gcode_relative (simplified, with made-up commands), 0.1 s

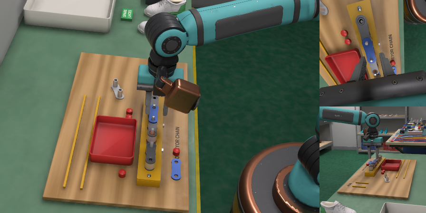R 681 -30 97, 0 1 -100, -92 38 0, 34. Camera 1133 929 972, -33 -70 -63, -93 35 10

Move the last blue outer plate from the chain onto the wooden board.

G91 G1 X-0.4 Y-0.2 Z-4.3
